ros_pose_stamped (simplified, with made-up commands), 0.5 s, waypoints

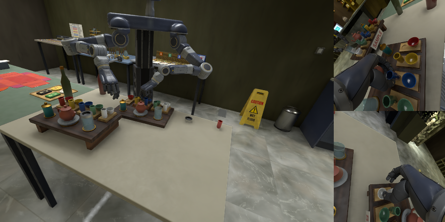R 402 -301 209, 0 0 -100, 95 30 0, 35, tips 15 22 124, 23 72 125, 7 72 125, -10 40 66, -22 39 59. L 254 -78 100, 0 0 -100, 1 100 0, 21, tips 15 -28 124, 24 -63 125, 6 -64 125, -10 -43 56, -22 -42 51. Base. Camera 1197 -340 560, -79 36 -49, 37 92 9
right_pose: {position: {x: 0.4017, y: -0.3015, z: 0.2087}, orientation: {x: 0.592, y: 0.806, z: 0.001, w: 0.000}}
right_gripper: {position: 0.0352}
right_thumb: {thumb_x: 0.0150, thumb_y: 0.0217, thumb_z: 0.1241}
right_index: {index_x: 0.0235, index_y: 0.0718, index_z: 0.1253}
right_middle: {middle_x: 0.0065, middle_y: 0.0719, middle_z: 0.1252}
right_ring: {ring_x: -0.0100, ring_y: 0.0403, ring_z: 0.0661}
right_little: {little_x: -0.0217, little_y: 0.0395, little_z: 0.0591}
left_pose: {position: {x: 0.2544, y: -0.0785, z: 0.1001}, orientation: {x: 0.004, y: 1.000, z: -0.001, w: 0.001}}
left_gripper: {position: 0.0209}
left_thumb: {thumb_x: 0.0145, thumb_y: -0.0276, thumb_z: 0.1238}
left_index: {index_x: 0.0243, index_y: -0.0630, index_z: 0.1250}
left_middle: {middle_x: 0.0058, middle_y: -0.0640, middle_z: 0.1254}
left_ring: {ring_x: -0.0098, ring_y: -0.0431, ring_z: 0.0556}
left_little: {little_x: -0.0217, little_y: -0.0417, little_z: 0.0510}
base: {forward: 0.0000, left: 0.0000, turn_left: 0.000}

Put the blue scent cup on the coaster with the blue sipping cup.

right_pose: {position: {x: 0.4015, y: -0.3015, z: 0.2087}, orientation: {x: 0.592, y: 0.806, z: 0.001, w: 0.000}}
right_gripper: {position: 0.0355}
right_thumb: {thumb_x: 0.0143, thumb_y: 0.0214, thumb_z: 0.1241}
right_index: {index_x: 0.0235, index_y: 0.0719, index_z: 0.1253}
right_middle: {middle_x: 0.0065, middle_y: 0.0720, middle_z: 0.1252}
right_ring: {ring_x: -0.0101, ring_y: 0.0402, ring_z: 0.0651}
right_little: {little_x: -0.0214, little_y: 0.0395, little_z: 0.0591}
left_pose: {position: {x: 0.2533, y: -0.0789, z: 0.0936}, orientation: {x: 0.004, y: 1.000, z: -0.003, w: 0.016}}
left_gripper: {position: 0.0065}
left_thumb: {thumb_x: 0.0147, thumb_y: -0.0366, thumb_z: 0.1219}
left_index: {index_x: 0.0234, index_y: -0.0598, index_z: 0.1242}
left_middle: {middle_x: 0.0058, middle_y: -0.0591, middle_z: 0.1235}
left_ring: {ring_x: -0.0099, ring_y: -0.0434, ring_z: 0.0554}
left_little: {little_x: -0.0213, little_y: -0.0417, little_z: 0.0510}
base: {forward: -0.0001, left: -0.0001, turn_left: 0.000}
